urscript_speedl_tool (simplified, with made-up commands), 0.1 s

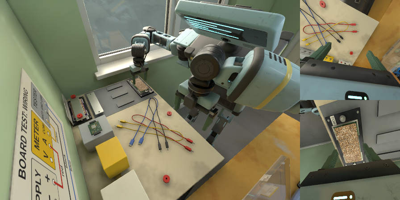R -70 540 763, -1 100 2, -84 0 -54, 77. L 142 372 307, 0 100 0, 67 0 -74, 110. Base. Camera 606, 0 69 72, 100 0 0

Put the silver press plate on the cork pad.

right: speedl(in_tool([0.016, 0.124, -0.046, 0.00, 0.00, 0.00]), a=5)
right: rq_move(76)
left: speedl(in_tool([0.000, 0.000, 0.000, 0.00, 0.00, 0.00]), a=5)
left: rq_move(0)
set_base([0.000, 0.000, 0.00])
